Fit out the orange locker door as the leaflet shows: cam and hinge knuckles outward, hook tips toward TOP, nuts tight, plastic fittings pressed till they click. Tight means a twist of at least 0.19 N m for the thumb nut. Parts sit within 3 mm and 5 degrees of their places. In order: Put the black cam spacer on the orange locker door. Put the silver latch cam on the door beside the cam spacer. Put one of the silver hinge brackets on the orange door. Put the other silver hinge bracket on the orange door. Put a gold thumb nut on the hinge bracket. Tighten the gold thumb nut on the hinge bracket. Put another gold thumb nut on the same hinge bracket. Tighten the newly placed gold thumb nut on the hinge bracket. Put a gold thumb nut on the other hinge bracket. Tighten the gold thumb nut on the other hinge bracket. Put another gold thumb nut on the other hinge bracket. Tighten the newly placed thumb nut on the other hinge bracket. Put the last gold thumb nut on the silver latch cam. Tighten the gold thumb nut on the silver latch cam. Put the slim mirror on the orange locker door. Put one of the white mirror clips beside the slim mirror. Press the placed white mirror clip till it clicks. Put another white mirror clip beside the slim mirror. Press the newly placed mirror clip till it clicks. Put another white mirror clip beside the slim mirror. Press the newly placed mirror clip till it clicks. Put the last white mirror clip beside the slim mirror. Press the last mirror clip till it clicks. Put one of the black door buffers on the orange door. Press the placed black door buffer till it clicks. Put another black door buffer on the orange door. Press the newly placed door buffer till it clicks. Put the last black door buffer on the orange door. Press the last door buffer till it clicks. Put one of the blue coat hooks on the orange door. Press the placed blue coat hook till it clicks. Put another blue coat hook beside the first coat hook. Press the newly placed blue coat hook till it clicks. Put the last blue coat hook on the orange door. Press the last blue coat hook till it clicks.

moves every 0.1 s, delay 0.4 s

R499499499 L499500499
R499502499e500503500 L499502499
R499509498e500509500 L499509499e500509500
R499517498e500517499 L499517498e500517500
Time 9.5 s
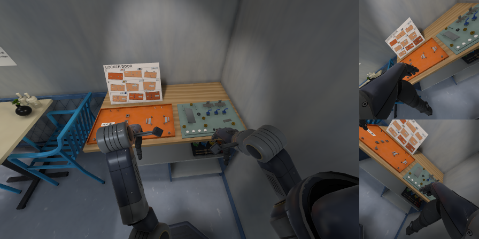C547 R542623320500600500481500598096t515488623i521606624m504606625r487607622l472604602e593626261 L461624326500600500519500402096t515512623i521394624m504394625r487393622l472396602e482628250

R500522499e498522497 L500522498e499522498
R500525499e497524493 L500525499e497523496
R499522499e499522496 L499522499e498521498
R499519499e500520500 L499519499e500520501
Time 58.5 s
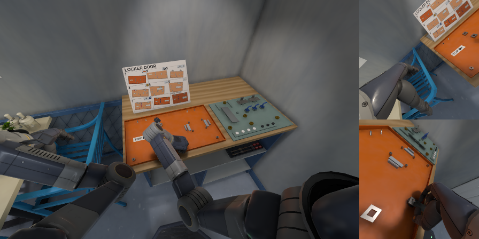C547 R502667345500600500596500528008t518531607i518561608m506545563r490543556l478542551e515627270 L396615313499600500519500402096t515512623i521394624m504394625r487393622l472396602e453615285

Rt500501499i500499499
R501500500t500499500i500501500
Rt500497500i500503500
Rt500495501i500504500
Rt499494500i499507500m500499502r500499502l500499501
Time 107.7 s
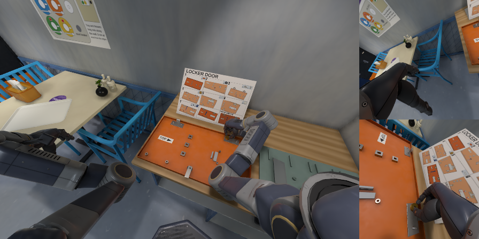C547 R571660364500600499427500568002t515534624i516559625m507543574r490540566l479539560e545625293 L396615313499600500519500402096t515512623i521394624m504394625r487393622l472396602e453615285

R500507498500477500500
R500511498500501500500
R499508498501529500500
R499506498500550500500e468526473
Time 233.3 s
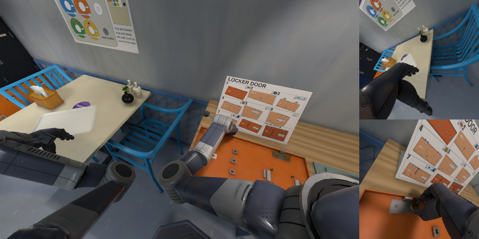C547 R565662366500600501582500557000t514536624i516558625m506544575r490540566l478539560e500607285 L396615314499600500519500402096t515512623i521394624m504394625r487393622l472396602e453614286

R500505499499557501500e533478547
R500506499499559501500i500501501e545474551
R500503499499549500500e546477542
R500497500499526500500
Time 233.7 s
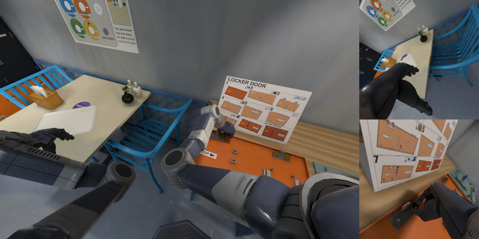C547 R565662366500600501600500491000t515535624i516558625m506544575r490540566l478539560e506602296 L396615314500600500519500402096t515512623i521394624m504394625r487393622l472396602e453615286

R500494500500499501500i499503501
R501495499501470501500
R500497498501450500500i500500499e458520460
R499497498501443499500t499501500
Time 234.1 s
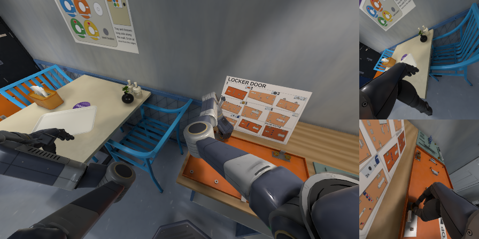C547 R564662366500600499573499431000t515535624i516557626m506544575r490540566l478539560e520593312 L396615313499600500519500402096t515512623i521394624m504394625r487393622l472396602e453615285

R500498499500444499500e471518458
R501499500500448499500
R502500499500452500500e492517473
R502500499500455500500e501519480
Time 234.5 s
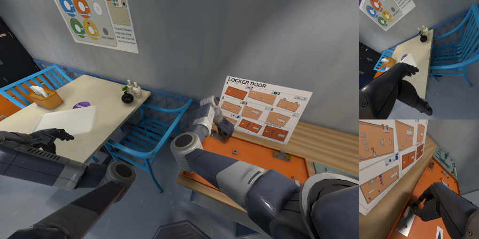C547 R564661366499600500599501488001t516535624i516558625m506544575r490540566l478539560e506600297 L396615313499600500519500402096t515512623i521394624m504394625r487393622l472396602e453615285

R501499499500458499500
R500499499501458499500
R500500500500456500500
R500500500500454501500
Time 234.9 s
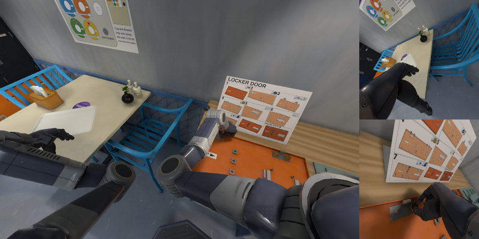C547 R565661366499600500581501559000t515536624i516558625m506544575r490540566l478539560e501607284 L396615313499600500519500402096t515512623i521394624m504394625r487393622l472396602e453615285

R500503499500464501500
R500508498500483501500
R499509498500506501500
R499505498500529501500
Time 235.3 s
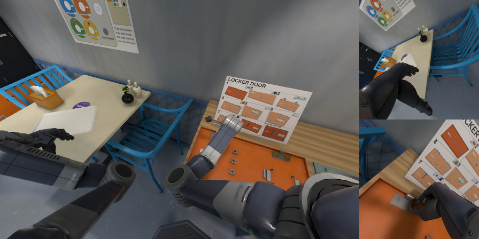C547 R565661366501600500528500596000t515536624i516558625m506544575r490540566l478539560e509617283 L396615313499600500519500402096t515512623i521394624m504394625r487393622l472396602e453615285

R499505498499542500500t501500500e470475499
R499505498499544500500e472470505
R499505498499541501500
R499505499499540501500i500499501
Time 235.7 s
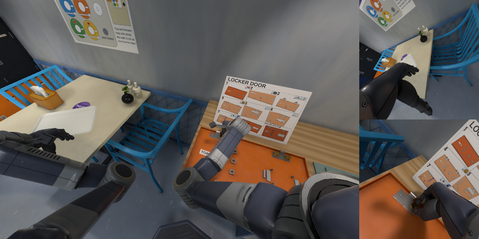C547 R565662366500600501525499597000t514536624i516558625m506544575r490540566l478539560e511619283 L396615313499600500519500402096t515512623i521394624m504394625r487393622l472396602e453615286

R499505499499542500500t502499501
R499505499499544500500
R500506498499547501500
R500506498499553501500t501499500
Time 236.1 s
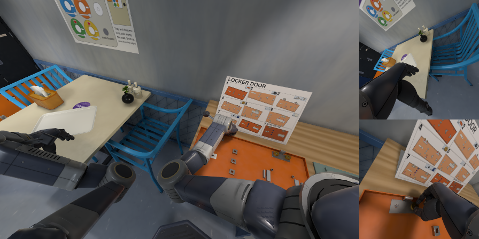C547 R565662366500600501578500563000t514536624i516558625m506544575r490540566l478539560e501608284 L396615314500600500519500402096t515512623i521394624m504394625r487393622l472396602e453615286

R499506499499557501500e533478547
R500506499499558500500t500499500i499501500e545474550
R500505499499547500500
R500504499500524500500
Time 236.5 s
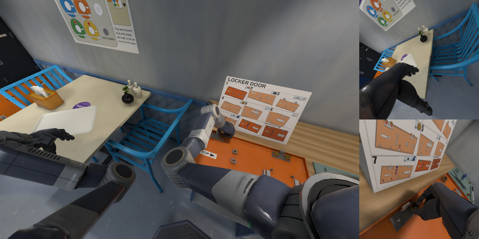C547 R565662366500600501600500499000t516536625i516557626m506544575r490540566l478539560e503603293 L396615314500600500519500402096t515512623i521394624m504394625r487393622l472396602e453615286

R500504499500507501500i500502500
R500504498500502501500
hold
Ri499502500
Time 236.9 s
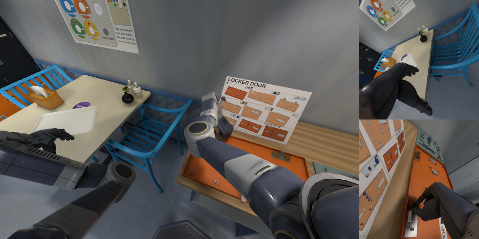C547 R564662366501600500572499431000t515535625i516557626m506544575r490540566l478539560e520593312 L396615313499600500519500402096t515512623i521394624m504394625r487393622l472396602e453615285

R500502499500489500500
R500498500500467500500i499503501
R501495500500451500500e458517462
R501495500500444500500e461517457
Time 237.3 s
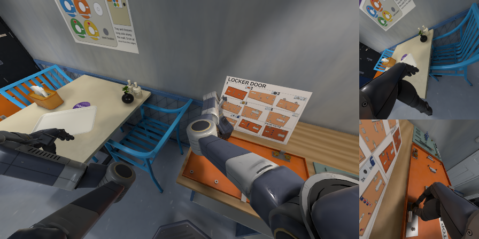C547 R565662366500600500571500430000t515535625i516557625m506544575r490540566l478539560e521593312 L396615313499600500519500402096t515512623i521394624m504394625r487393622l472396602e453615285

R501496499500444499500t499500500i500499500e470517458
R501497499501449499500e480513466
R501499498501454499500i500498500
R501500499500457499500e499517480
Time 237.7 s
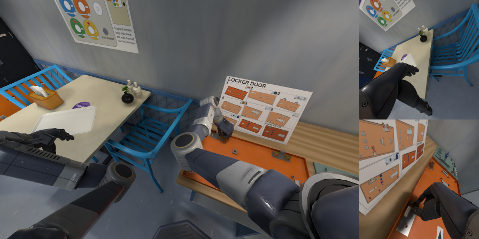C547 R564661366498600500599501488002t516535625i515560626m506544575r490540566l478539560e506599297 L396615313499600500519500402096t515512623i521394624m504394625r487393622l472396602e453615285

R501500499500459499500
R501499500500459500500
R500499500500458500500
R500500499500456500500
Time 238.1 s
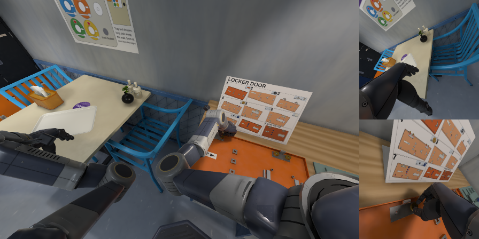C547 R564661366499600500587501550001t515535625i516559626m506544575r490540566l478539560e500603287 L396615313499600500519500402096t515512623i521394624m504394625r487393622l472396602e453615285

R500501499501461501500
R500506499501478501500
R499510498500499501500
R499507498499522501500
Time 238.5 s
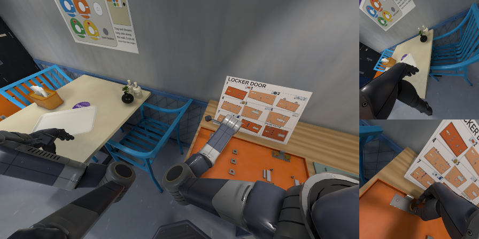C547 R565661366501600499532500595001t515535625i516558626m506544575r490540566l478539560e507615283 L396615313499600500519500402096t515512623i521394624m504394625r487393622l472396602e453615285

R499505498499539501500
R499506498499544500500t501501500i500500499
R499506498499541500500
R499506498499539501500
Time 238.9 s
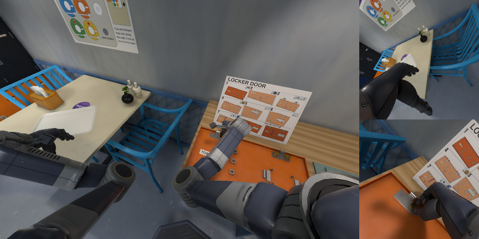C547 R565662366500600501522499598001t514535625i516558626m506544575r490540566l478539560e511618283 L396615313499600500519500402096t515512623i521394624m504394625r487393622l472396602e453615285

R499505499499540501500t502500500
R499505499499541501500
R500505499499543500500t503500500
R500505499499549500500
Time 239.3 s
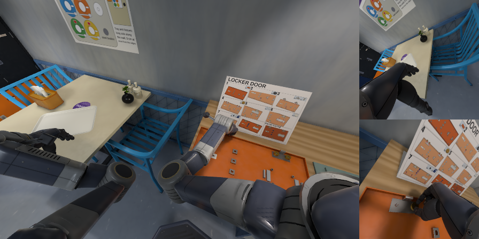C547 R565662366500600501579500561000t514536624i516559625m506544575r490540566l478539560e500606285 L396615314500600500519500402096t515512623i521394624m504394625r487393622l472396602e453615286

R499505499499555500500e528481543
R500505499500558500500e539477549
R500504499500556500500t503500500i500500501e549477547
R501499500500537500500
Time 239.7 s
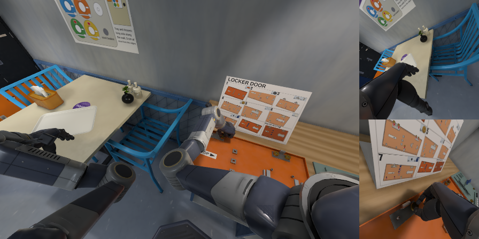C547 R565663366500600500600500509000t514535624i516558625m506544575r490540566l478539560e502603291 L396615314499600500519500402096t515512623i521394624m504394625r487393622l472396602e453615286

R502495500500511501500
R501495500500481501500
R500496499500456500500t499500500e460516466
R499497498501444499500t498500500e457520456
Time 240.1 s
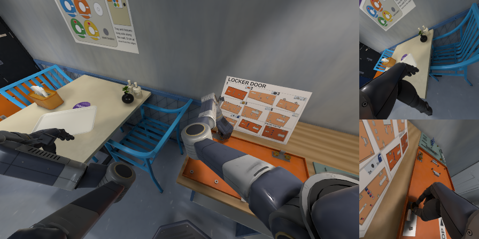C547 R564662366501600500573500432000t516536624i516558626m506544575r490540566l478539560e520593312 L396615313499600500519500402096t515512623i521394624m504394625r487393622l472396602e453615285

R500497498500442499500
R501498499500448499500
R501500500500454500500e484507475
R501500500500457500500e494512480
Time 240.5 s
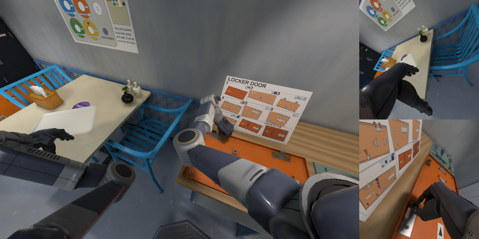C547 R564661366499600500598501479001t516535624i516558626m506544575r490540566l478539560e507598299 L396615313499600500519500402096t515512623i521394624m504394625r487393622l472396602e453615285

R502499499500458499500e508529479
R501499499501458499500e516531483
R500500499501457500500
R500500499500455501500
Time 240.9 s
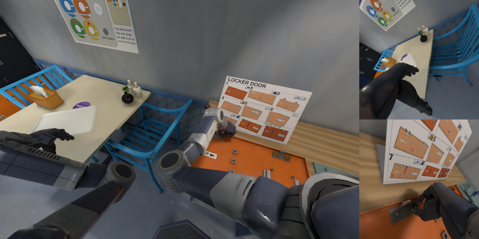C547 R564661366499600500587501550001t515535624i516558626m506544575r490540566l478539560e499604286 L396615313499600500519500402096t515512623i521394624m504394625r487393622l472396602e453615285

R500501500500456501500
R499505499500471501500
R499510498500491501500
R499508498500516501500e488494497
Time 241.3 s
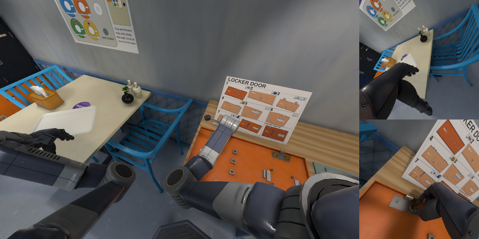C547 R565661366501600500546500589001t515535624i516558626m506544575r490540566l478539560e505614281 L396615313499600500519500402096t515512623i521394624m504394625r487393622l472396602e453615285

R499505497499536501500i500501500e473481498
R499505498499543500500
R500506498499543500500
R500506498498541501500
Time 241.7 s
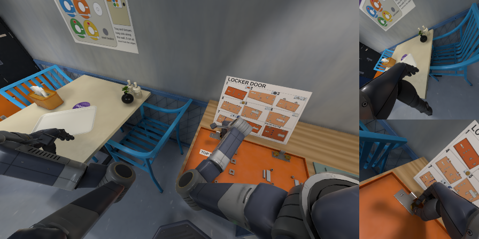C547 R565662366500600501524499597000t515535624i516558626m506544575r490540566l478539560e511619282 L396615313499600500519500402096t515512623i521394624m504394625r487393622l472396602e453615285

R499506498498541501500
R499506498499543501500
R500505498499544500500
R500506498499549500500i499500500
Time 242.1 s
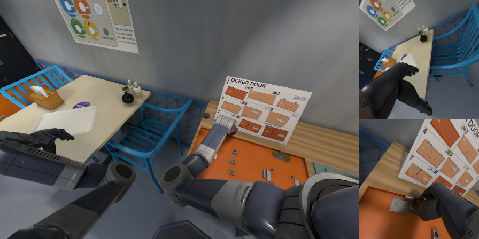C547 R565663366500600501577499564000t514536624i516558625m506544575r490540566l478539560e501608284 L396615314500600500519500402096t515512623i521394624m504394625r487393622l472396602e454615286

R500506498499556501500
R500505498499559501500e538475551
R500505498499557501500e548473550
R500504498499538500500e538482533
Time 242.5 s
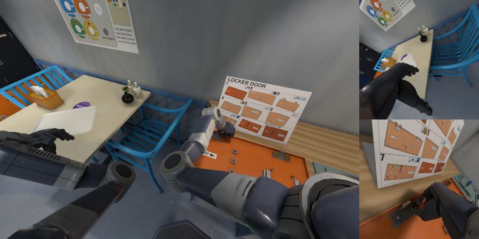C547 R565663366500600501599500512000t515536624i516558625m506544575r490540566l478539560e503605290 L396615314499600500519500402096t515512623i521394624m504394625r487393622l472396602e453615286

R500504498499515500500e519494513
R500504498500504501500
Ri499501500
Rt501501500i499502500
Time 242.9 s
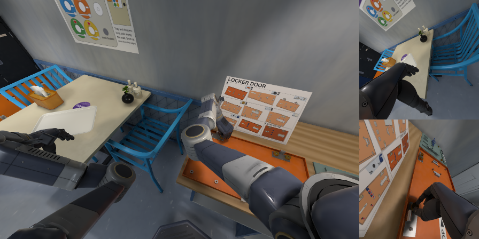C547 R565663366501600500576500435000t514535624i516557625m506544575r490540566l478539560e517595309 L396615313500600500519500402096t515512623i521394624m504394625r487393622l472396602e453615285

R500503499500495500500t501501500
R500499500500475500500i499502501
R501495500500454501500e459518464
R501495499500445500500e459520456
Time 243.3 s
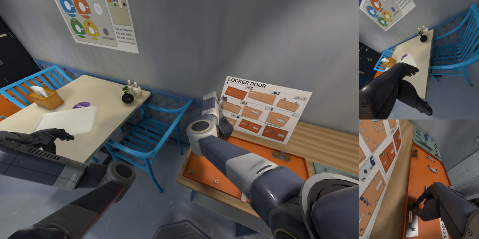C547 R565663366500600500572500430000t515535624i516557625m506544575r490540566l478539560e521593312 L396615313499600500519500402096t515512623i521394624m504394625r487393622l472396602e453615286

R501496498500444499500e469520456
R501497499500447499500t499500500i500499500e479516463
R501499499500451499500e489516471
R501500499500454499500e499520476
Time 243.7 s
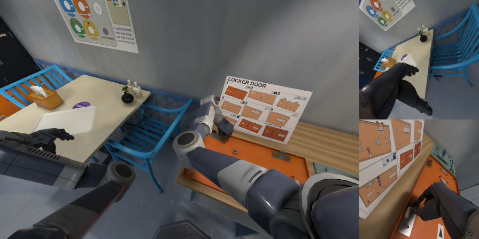C547 R564661366499600500596501471001t516536624i516559626m506544575r490540566l478539560e511597303 L396615313499600500519500402096t515512623i521394624m504394625r487393622l472396602e453614285

R501500499501457500500
R501499499501458500500
R501499500500457500500
R500500500500455500500
